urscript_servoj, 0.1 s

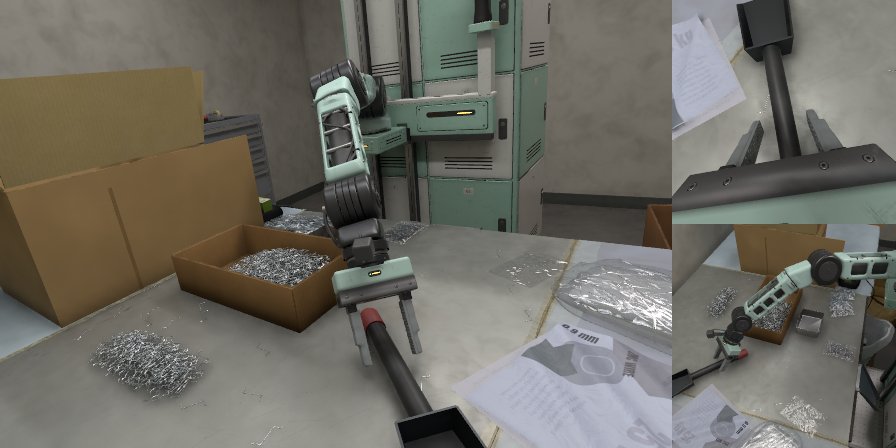R joints -23 78 18 47 -6 23 -21, 897 316 31, 38 43 -82, 74 -67 0, 61. Torso joints 658. Camera 1299 573 394, -74 -59 -33, -59 80 -13
servoj([-0.4067, 1.3685, 0.3054, 0.8171, -0.1029, 0.4037, -0.3725])
rq_move(114)
set_torso([0.658])

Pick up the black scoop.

servoj([-0.4106, 1.4003, 0.3079, 0.7853, -0.1046, 0.4014, -0.3802])
